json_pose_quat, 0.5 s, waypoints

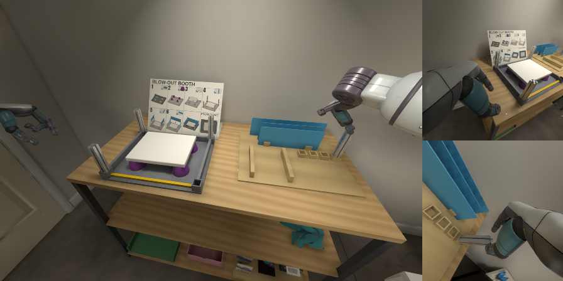R 723 -642 184, -19 -56 -81, 95 -31 -1, 21, tips 21 29 153, 23 87 155, 9 54 93. L 824 522 189, -28 -50 -82, -87 49 0, 25, tips 22 -26 154, 22 -90 155, 9 -54 93. Base. Head -9 36. Camera 233 -13 533, 80 -12 -59, -15 -99 0
{"right": {"position": [0.723, -0.642, 0.184], "rotation": [0.179, 0.768, 0.560, -0.254], "gripper": 0.021, "thumb": [0.021, 0.029, 0.153], "index": [0.023, 0.087, 0.155], "middle": [0.009, 0.054, 0.093]}, "left": {"position": [0.824, 0.522, 0.189], "rotation": [0.256, 0.484, -0.823, 0.150], "gripper": 0.025, "thumb": [0.022, -0.026, 0.154], "index": [0.022, -0.090, 0.155], "middle": [0.009, -0.054, 0.093]}, "base": [0.000, 0.000, 0.000], "head": [-0.150, 0.629]}

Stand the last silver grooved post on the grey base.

{"right": {"position": [0.716, -0.661, 0.149], "rotation": [0.181, 0.769, 0.559, -0.252], "gripper": 0.010, "thumb": [0.021, 0.037, 0.153], "index": [0.024, 0.079, 0.155]}, "left": {"thumb": [0.021, -0.026, 0.154], "middle": [0.008, -0.054, 0.093]}, "head": [-0.153, 0.629]}
